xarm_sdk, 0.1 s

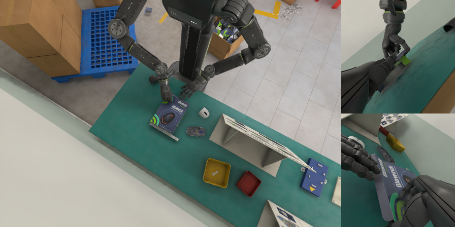R 449 98 821, 13 13 -98, 70 69 18, 18, tips 14 18 91, 14 61 91, 6 36 63, -9 34 56, -18 33 51. L 342 169 784, 51 -17 -84, -80 27 -54, 25, tips 47 -87 62, 23 -121 81, 4 -129 85, -15 -121 82, -33 -103 72. Base. Camera 783 312 1776, -26 -16 -95, -51 86 -1
right.set_servo_cartesian([449.2, 97.7, 821.0, 169.5, 0.0, 134.7])
right.set_gripper_position(193)
right.move_thumb(13.9, 17.6, 90.7)
right.move_index(13.8, 60.7, 91.1)
right.move_middle(5.5, 36.4, 62.8)
right.move_ring(-8.9, 33.9, 55.6)
right.move_little(-18.0, 32.9, 50.5)
left.set_servo_cartesian([342.0, 168.5, 783.7, -147.3, 0.1, -108.4])
left.set_gripper_position(265)
left.move_thumb(46.8, -87.0, 62.3)
left.move_index(22.6, -120.7, 81.3)
left.move_middle(3.7, -128.9, 85.2)
left.move_ring(-14.8, -121.4, 82.1)
left.move_little(-33.5, -103.3, 71.7)
base.move(0.0, 0.0, 0.0)

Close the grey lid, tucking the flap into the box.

right.set_servo_cartesian([449.2, 97.9, 817.2, 169.8, -0.1, 134.7])
right.set_gripper_position(187)
right.move_thumb(13.7, 17.9, 89.9)
right.move_index(12.9, 60.9, 93.3)
right.move_ring(-9.0, 34.0, 55.5)
right.move_little(-17.7, 32.9, 50.8)
left.set_servo_cartesian([341.9, 168.9, 767.6, -147.4, 0.1, -108.3])
left.set_gripper_position(268)
left.move_index(22.3, -120.5, 81.3)
left.move_middle(3.7, -128.9, 85.3)
left.move_ring(-14.9, -122.1, 81.4)
left.move_little(-33.6, -102.7, 72.1)
